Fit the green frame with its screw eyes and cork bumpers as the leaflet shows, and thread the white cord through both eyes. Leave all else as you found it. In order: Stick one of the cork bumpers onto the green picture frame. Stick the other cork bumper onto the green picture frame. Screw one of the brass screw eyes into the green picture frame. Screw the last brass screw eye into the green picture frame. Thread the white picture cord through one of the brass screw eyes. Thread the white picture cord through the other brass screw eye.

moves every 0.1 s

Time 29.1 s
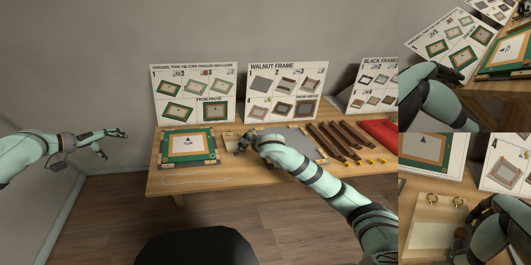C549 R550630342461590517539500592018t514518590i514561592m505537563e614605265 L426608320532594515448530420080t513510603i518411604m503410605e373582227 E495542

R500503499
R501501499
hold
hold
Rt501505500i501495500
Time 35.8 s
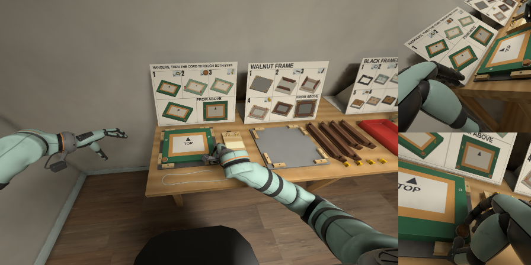C549 R517627322461591513531500595015t514521590i514559592m505537560e592618272 L426608320532594515448530420080t513510603i518411604m503410605e374582228 E495542

R499503493t500500501
R500505497m500500501
R500505499
R500504499
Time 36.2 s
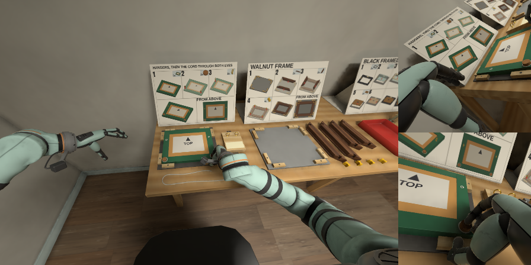C549 R517629322460591513532500595014t514521591i514558590m505537562e592618271 L426608320532594515448530420080t513510603i518411604m503410605e373583228 E495542

hold
R500503498
hold
hold
Ri499500503
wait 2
R500500499
R501495500
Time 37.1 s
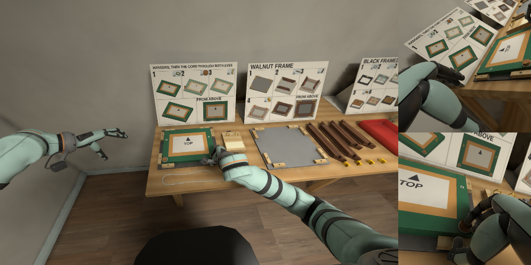C549 R517629322461591513531500595014t514521591i514558591m505537562e592618271 L426608320532594515448530420080t513510603i518411604m503410605e374583228 E495542

R506489507
R512483515
R516483521i500500499e511486513
R516486522e513485513
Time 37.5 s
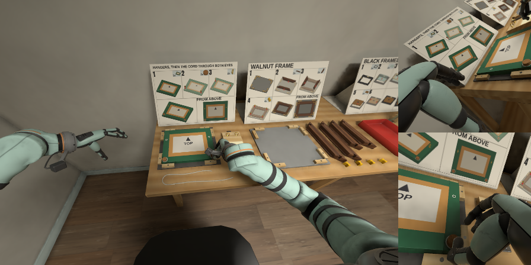C549 R521623328461591513531500595015t514521591i514558593m505537562e594615275 L426608320532594515448530420080t513510603i518411604m503410605e374582228 E495542

R511491514
Ri500500499
R501498499
hold
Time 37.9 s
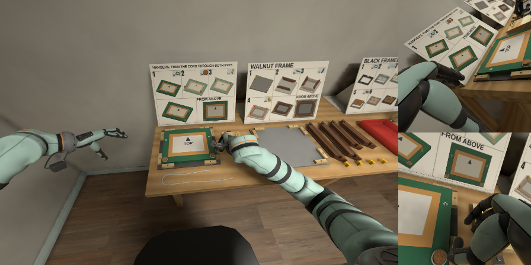C549 R523621331460591513531500595014t514521591i514558592m505537562e596613276 L426608319532594515448530420080t513510603i518411604m503410605e373582227 E495542

hold
Rt500498503i499503505
Rt500490510i498513512
Rt500478513i499524513
Rt500474510i500524508
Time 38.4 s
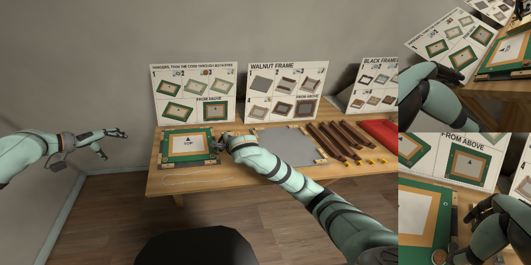C549 R523621331461591513531500595030t514512600i512571603m505537562e596613276 L426608320532594515448530420080t513510603i518411604m503410605e373582227 E495542

Rt500479504i501518501
Rt499489499
Rt499495499
Rt499497499
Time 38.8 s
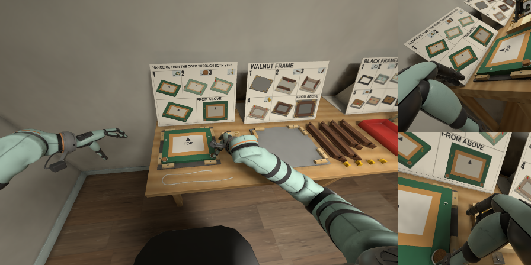C549 R523621331461591513531500595059t513491604i513588604m505537562e596613276 L426608320532594515448530420080t513510603i518411604m503410605e374582227 E495542

Rt499500500i500499500
R502498500t500510501i500494501
R503497502500500499500t500516501i500489501
R504497504499499497500i500490500
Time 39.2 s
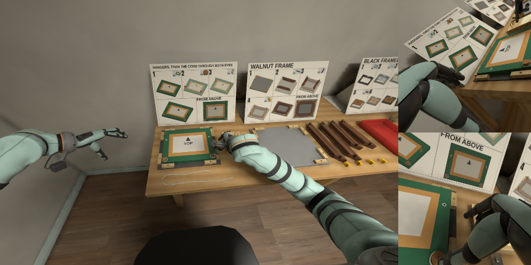C549 R524621332462592512531500595044t513501605i513578607m505537562e596612277 L426608320532594515448530420080t513510603i518411604m503410605e373582228 E495542

R506496507499499496500t500512500
R508494510499499495500t500512500i500493499
R510493512498499493500t500514500i500490500
R511494513497499492500t500512500i500489500
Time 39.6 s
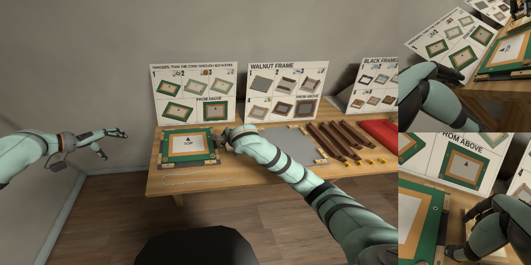C549 R527619337470595509529500596024t513515605i513568606m505537562e596609281 L426608320532594515448530420080t513510603i518411604m503410605e373582227 E495542

R511494514498499492500t500509500i500489500
R512496515498498492500t500508500i500488500
R513497516497498491500t500502499i500495499
R512498516498499491500t500512497i501486497m500500498
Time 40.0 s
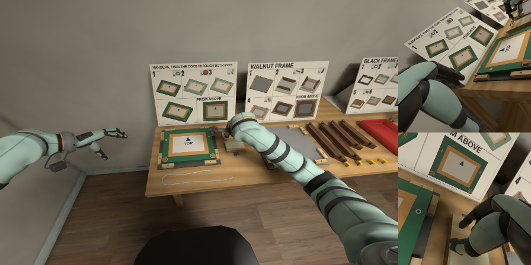C549 R533618344483598505527500596011t513523604i513556605m505537562e595604286 L426608319532594515448530420080t513510603i518411604m503410605e373582227 E495542

R511499515498499492500t500502500i500496500m500500501
R511500513498499492500t500507498i501491498m500500499
R510500512498499493500t499496501i499503501m500500501
R509501510498499494500t500503499i500496499
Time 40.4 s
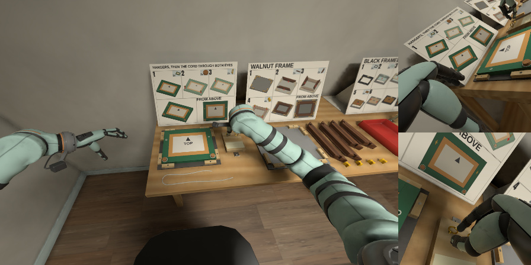C549 R537619350494600501525500597003t513528603i513550604m506537561e594601290 L426608319532594515448530420080t513510603i518411604m503410605e374582227 E495542

R508501509499499495500t500497501i499504501
R506500507500499496500
R504499504500499497500
hold
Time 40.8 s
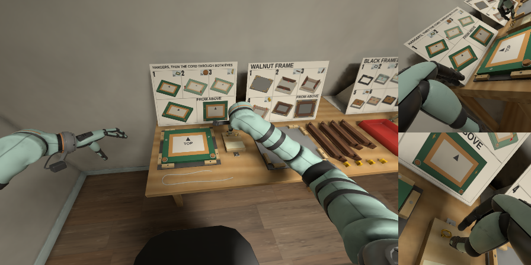C549 R539620353500600500524500597006t513526604i513552605m506537562e594599291 L426608319532594515448530420080t513510603i518411604m503410605e373582227 E495542

hold
R501499499
R500501501500501500500
R499503502
R498506502
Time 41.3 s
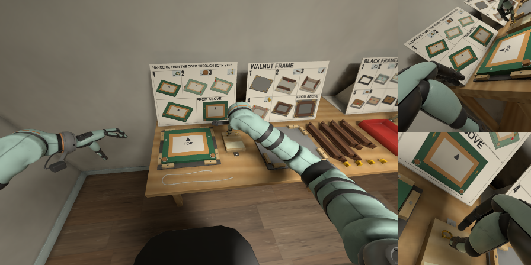C549 R539621354500600500525500597006t513526604i513552605m506537562e593599292 L426608319532594515448530420080t513510603i518411604m503410605e373582227 E495542

R498509501500501500500
R498510500
R500509500
R501507500
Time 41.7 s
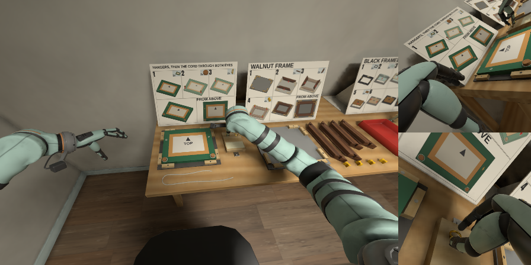C549 R538625355500600500525500597006t513526604i513552605m506537562e592601291 L426608319532594515448530420080t513510603i518411604m503410605e374582227 E495542

R501504499
hold
R501500499
R501499499
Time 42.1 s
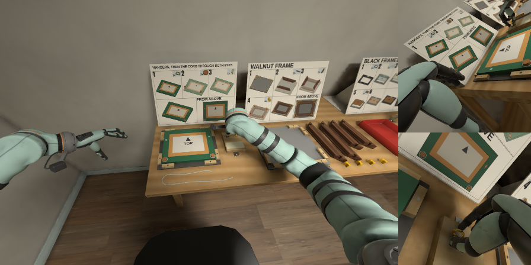C549 R538627355500600500525500597006t513526604i513552605m506537562e592601291 L426608319532594515448530420080t513510603i518411604m503410605e374582227 E495542

hold
Rt500502500i500499500
Rt500504500i501496500
hold
Rt499503500i500496500
